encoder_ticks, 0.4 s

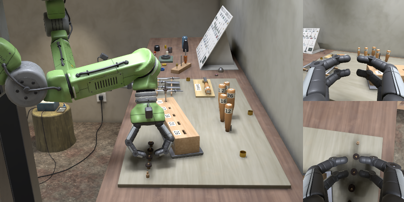R joints -23 -26 49 75 110 129 -37, 401 -166 32, 7 -40 -91, -98 -17 0, 23, tips 18 -19 130, 18 19 131, -18 20 131, -18 -20 131. L joints -68 -55 13 107 56 100 -6, 340 222 141, 97 25 -1, 25 -97 0, 13, tips 18 15 130, 18 -14 131, -18 -14 131, -18 15 131. Torso joints 802. Base. Camera 472 -993 535, -7 92 -38, 100 6 -3
1781,1750,2600,2907,3297,3514,1625,23,18,-19,130,18,19,131,-18,20,131,-18,-20,131,1276,1426,2199,3267,2690,3182,1978,13,18,15,130,18,-14,131,-18,-14,131,-18,15,131,802,0,0,2048

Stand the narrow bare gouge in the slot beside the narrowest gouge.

1781,1759,2577,2906,3316,3487,1648,12,18,-14,130,18,13,131,-18,14,131,-18,-13,131,1276,1426,2199,3267,2690,3182,1978,13,18,15,130,18,-15,131,-18,-15,131,-18,15,131,802,0,0,2048
